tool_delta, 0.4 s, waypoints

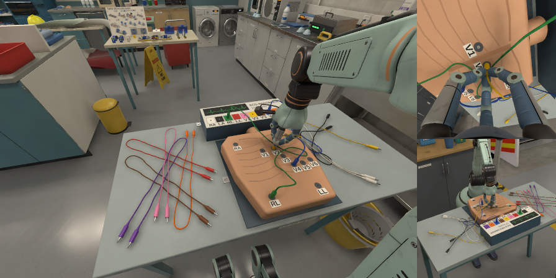R 237 384 363, 0 100 0, 64 0 77, 2, tips 0 -9 147, 8 6 147, -7 3 146. Base. Head -13 46. Camera 484, 0 72 70, 100 0 0

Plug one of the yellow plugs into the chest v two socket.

R500500499501500500506t500492499i505501499m493505500 B500500500 E500500
